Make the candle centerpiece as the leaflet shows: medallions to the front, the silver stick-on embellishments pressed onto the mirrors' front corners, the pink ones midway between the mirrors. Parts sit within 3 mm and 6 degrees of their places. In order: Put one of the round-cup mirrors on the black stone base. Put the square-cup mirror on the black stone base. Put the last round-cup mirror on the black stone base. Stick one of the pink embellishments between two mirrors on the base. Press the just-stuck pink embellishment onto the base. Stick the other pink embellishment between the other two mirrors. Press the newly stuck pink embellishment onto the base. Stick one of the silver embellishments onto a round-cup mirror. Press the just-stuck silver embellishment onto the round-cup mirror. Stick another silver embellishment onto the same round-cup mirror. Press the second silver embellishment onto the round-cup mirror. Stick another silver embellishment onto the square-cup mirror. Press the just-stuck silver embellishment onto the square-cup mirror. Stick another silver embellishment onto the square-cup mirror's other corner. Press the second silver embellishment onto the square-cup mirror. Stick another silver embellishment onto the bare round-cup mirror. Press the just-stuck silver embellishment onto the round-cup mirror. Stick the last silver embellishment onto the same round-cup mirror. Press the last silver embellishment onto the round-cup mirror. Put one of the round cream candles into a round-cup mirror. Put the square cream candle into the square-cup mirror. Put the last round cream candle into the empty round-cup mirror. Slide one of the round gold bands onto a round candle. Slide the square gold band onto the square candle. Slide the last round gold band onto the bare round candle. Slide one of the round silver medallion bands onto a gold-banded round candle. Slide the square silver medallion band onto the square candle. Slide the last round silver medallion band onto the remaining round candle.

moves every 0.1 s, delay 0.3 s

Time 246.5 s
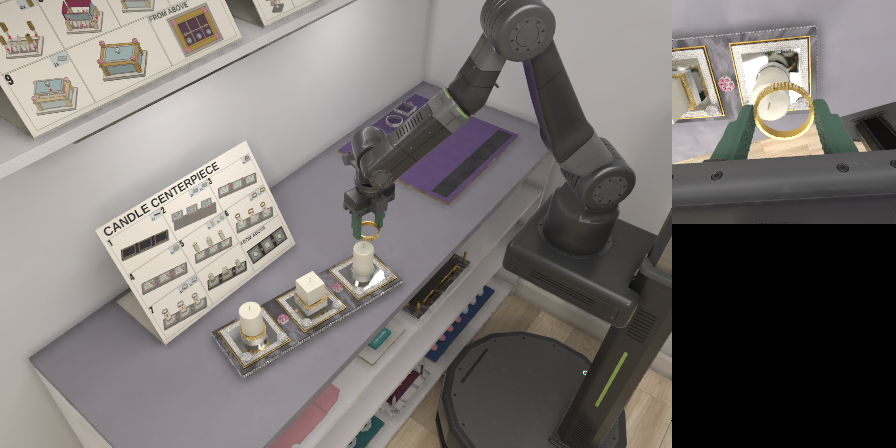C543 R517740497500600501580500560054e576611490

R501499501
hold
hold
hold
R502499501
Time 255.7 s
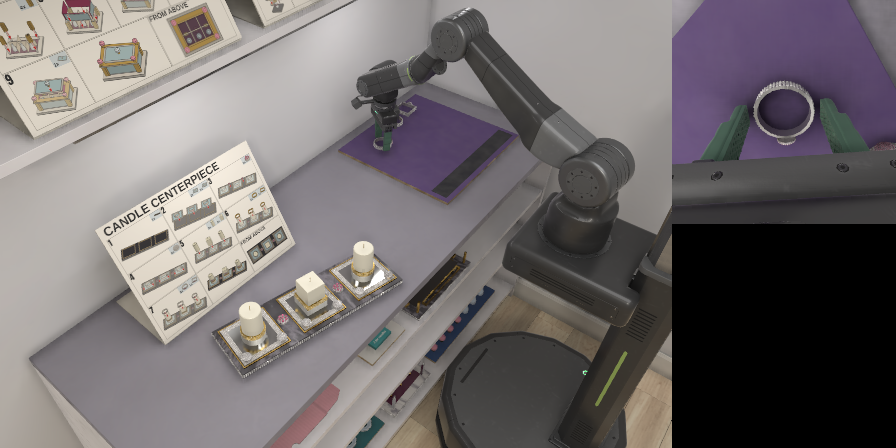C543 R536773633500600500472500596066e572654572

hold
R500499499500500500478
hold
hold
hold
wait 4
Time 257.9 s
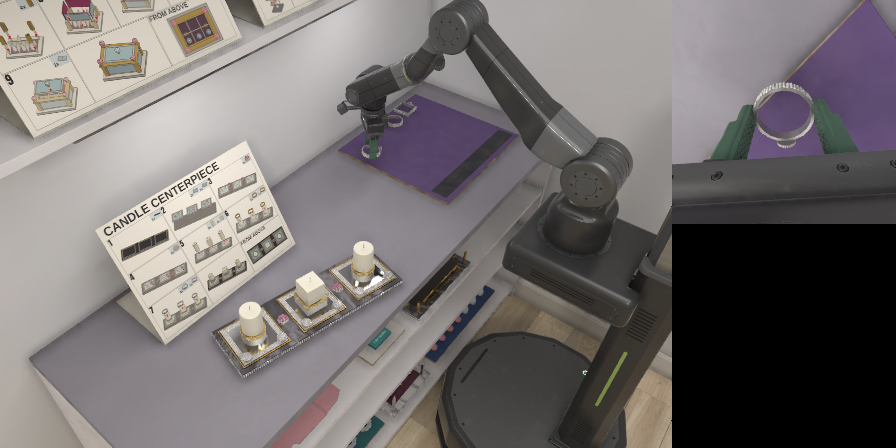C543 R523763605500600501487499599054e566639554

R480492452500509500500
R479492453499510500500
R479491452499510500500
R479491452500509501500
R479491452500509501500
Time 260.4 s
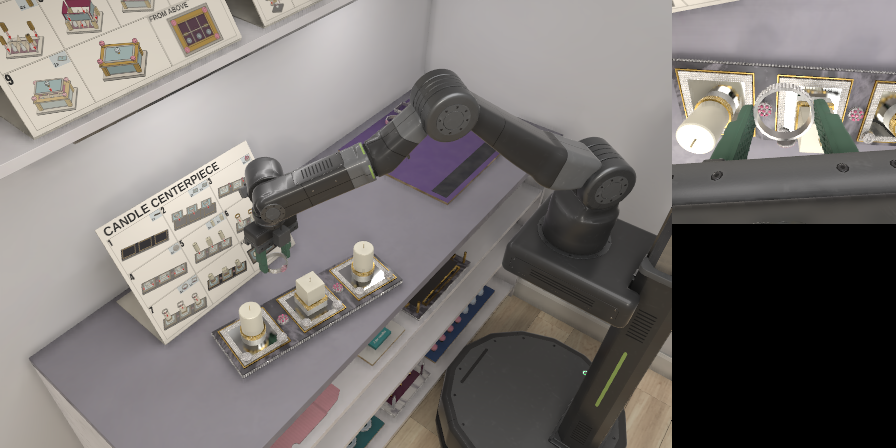C543 R464741471500600500572499569054e549645477

R485499464499505501500
R491505477500503500500
R496506489
R500503496
hold
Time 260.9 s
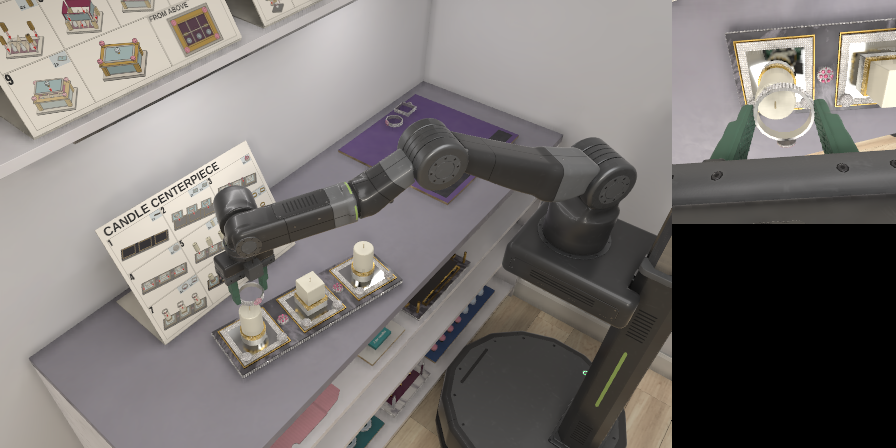C543 R455741450501600500580499560054e544663465

hold
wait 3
R502499502
hold
R502498501
hold
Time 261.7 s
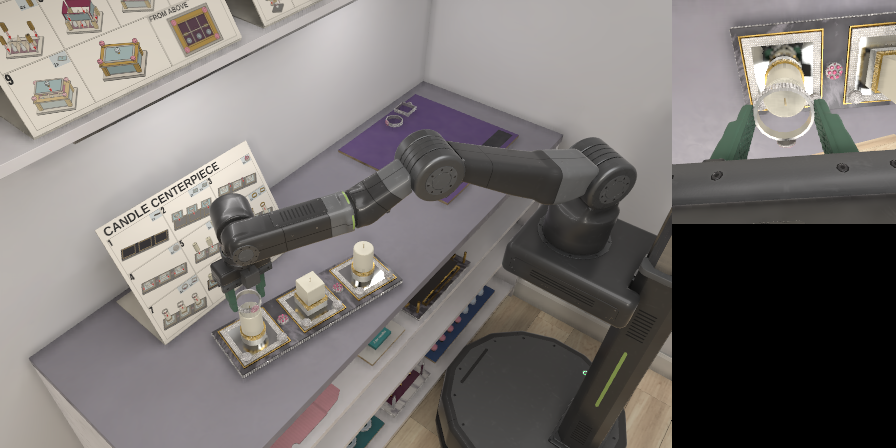C543 R454742449501600500580499560054e544664465

hold
R502505500
R502512499
R502513499
R502509500500500501500
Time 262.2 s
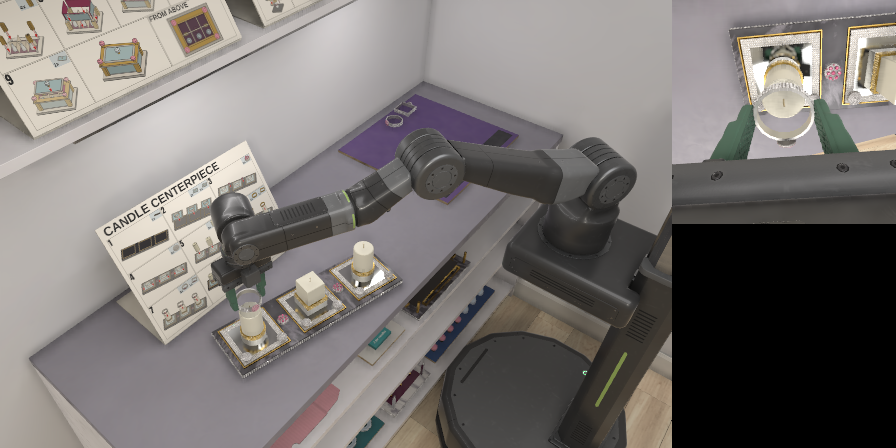C543 R454742449501600500580499560054e544664465

R502506501
R501504500
R501504500
R501504500
R502502501
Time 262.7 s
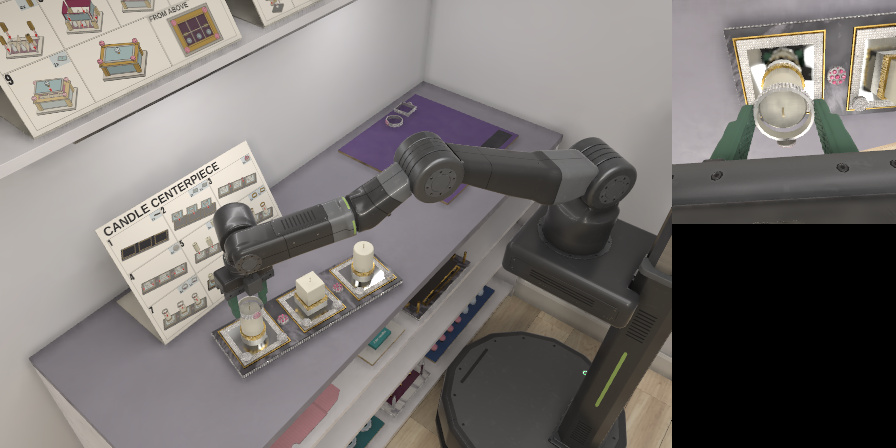C543 R455748449500600500580500560054e543666465

hold
hold
hold
R501505500
R501512500
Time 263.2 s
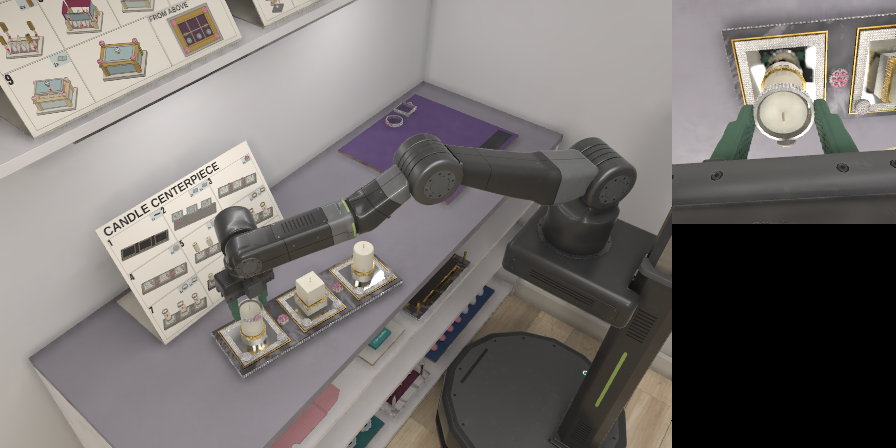C543 R455750449500600500580500560054e543666465

R502517500
R502519500
R502518500
R501516500
R502511500
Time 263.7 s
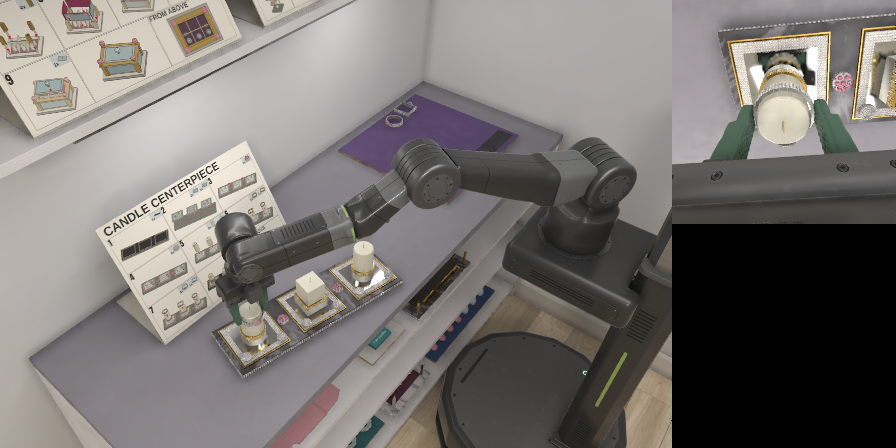C543 R455756449500600500580500560054e542670464

R502507500
hold
hold
hold
R501499500500500500512
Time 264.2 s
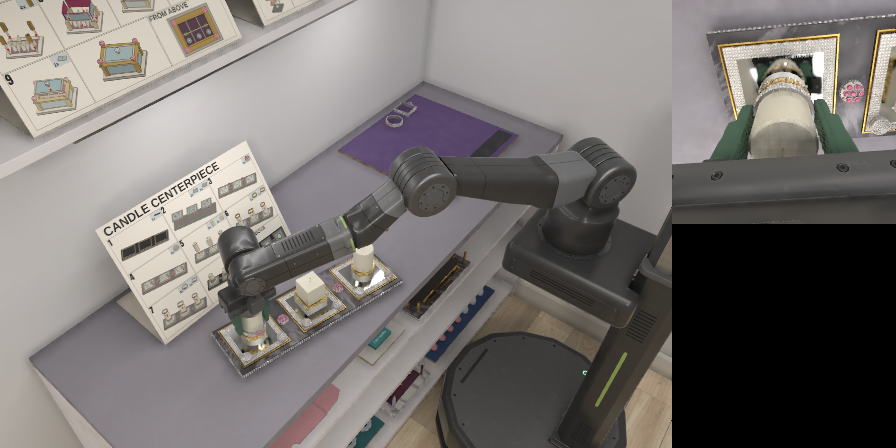C543 R455763449500600500580500560054e541673464

hold
hold
hold
hold
hold
R502493500
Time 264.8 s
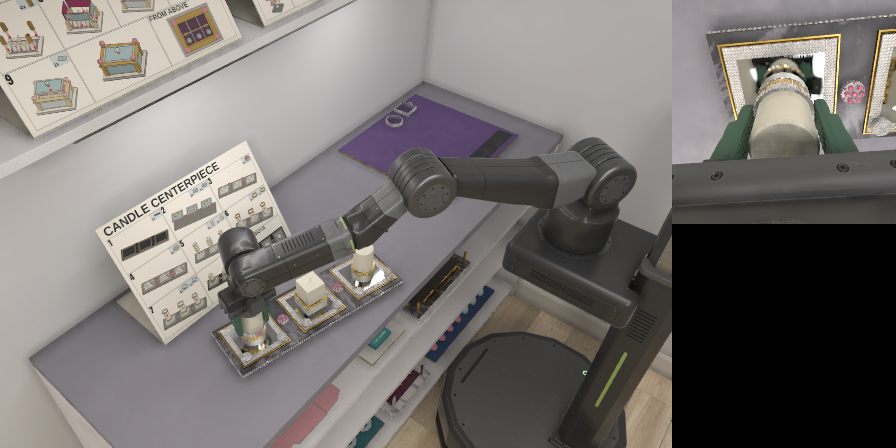C543 R455763449500600500580500560054e541674464

R502482500
R502468501
R502456501
R505453508500499500500
R510456521500495500500
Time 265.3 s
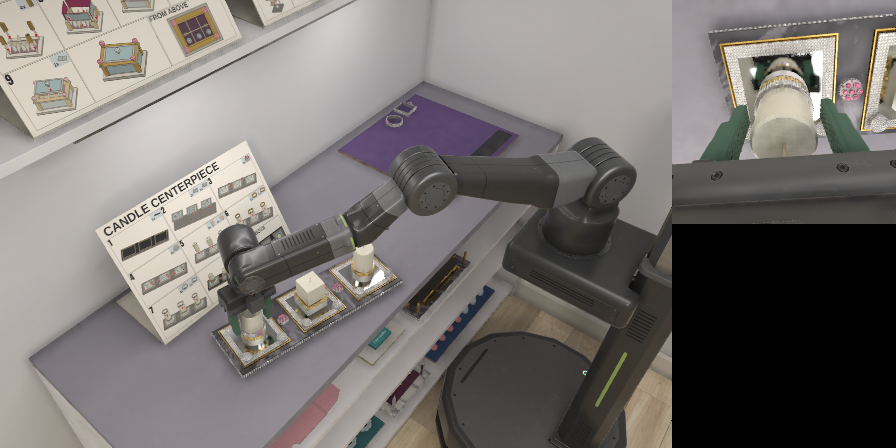C543 R455758449500600500580500560066e542669464

R515466534500492500500
R519481543500490500500
R521494549500488500500
R522501551500488500500
R522504550500488499500
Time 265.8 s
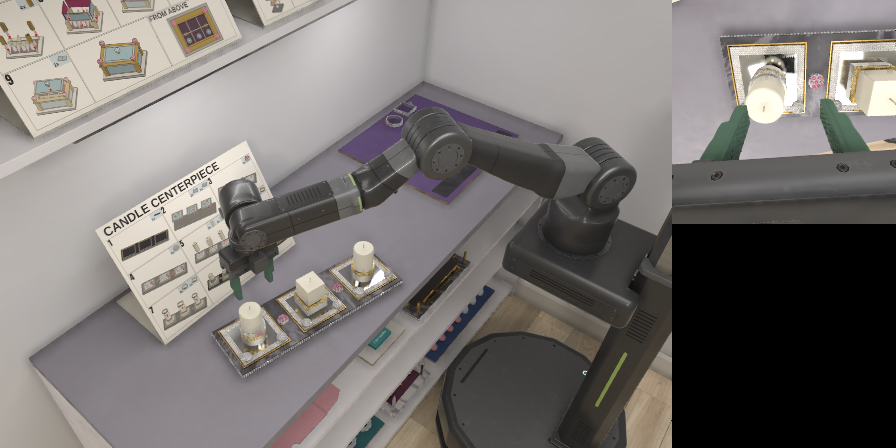C543 R458738457500600500575500566066e547652470

R522505549500487499500
R522505550500486500500
R522505550501486500500
R522506550501486500500
R522506550500486500500
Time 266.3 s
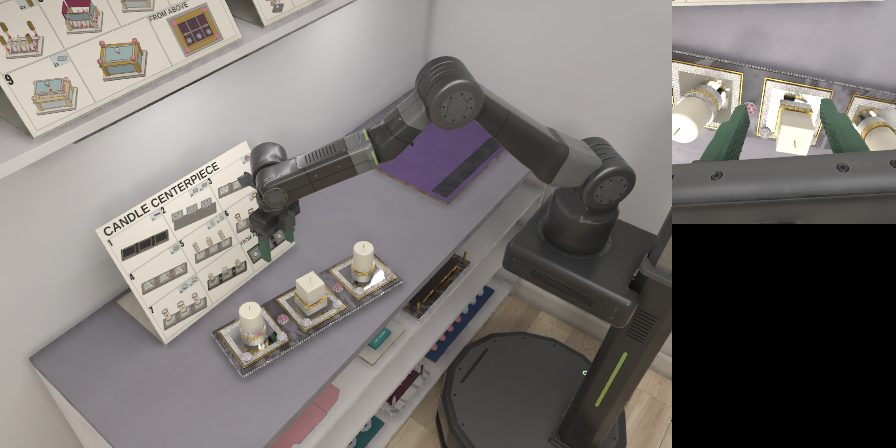C543 R469738485500600500558500582066e552637484

R522506550500486500500
R522506550500486500500
R522506550501486500500
R521505550501485500500
R521506550500485500500
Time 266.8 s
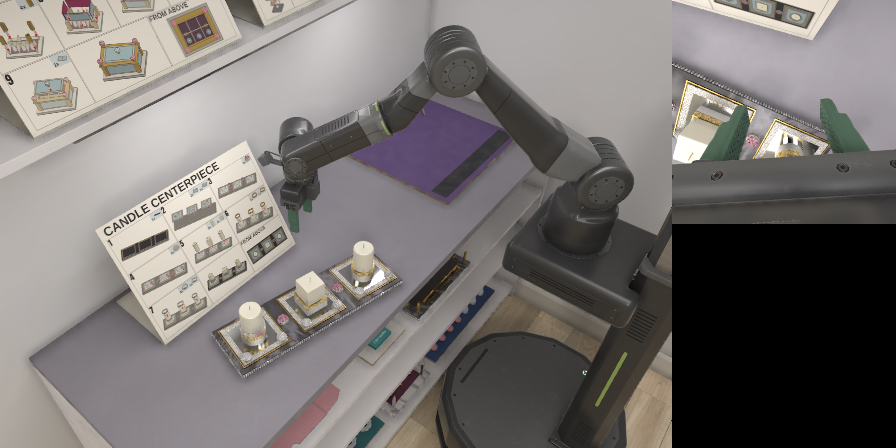C543 R481742513500600500533501594066e555630499

R522506550500485500500
R522506550501485500500
R522506550501485500500
R522506550500485500500
R522506550500485500500
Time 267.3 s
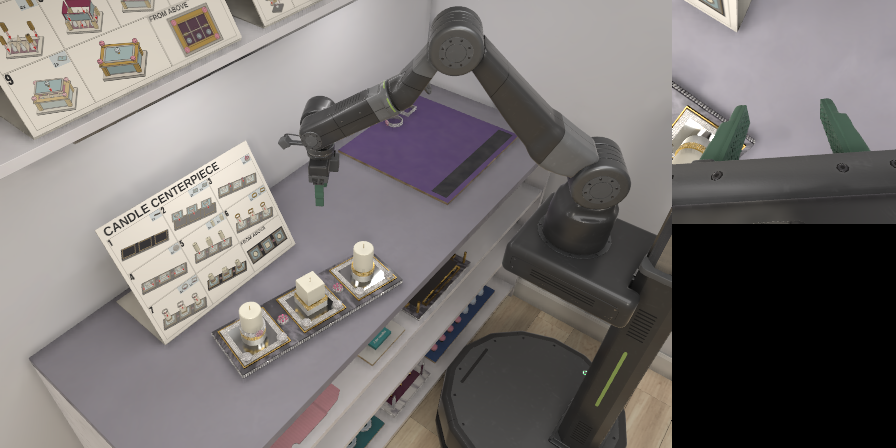C543 R493746544500600500502500600066e559628517

R522506550501485500500
R522506550501485500500
R522506550500485500500
R522506550500485500500
R521506549501485500500
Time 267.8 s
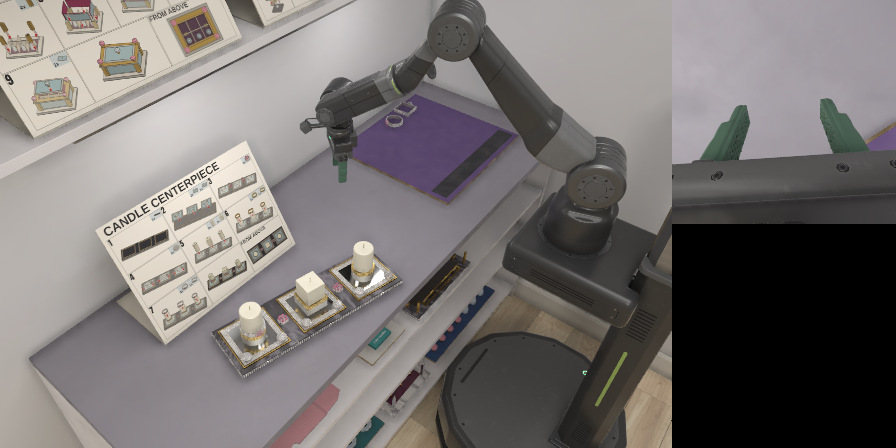C543 R504750572500600500473500596066e562631534

R521506549501486500500
R522507550500486500500
R522506550500486500500
R521506549501487500500
R521506549501487500500
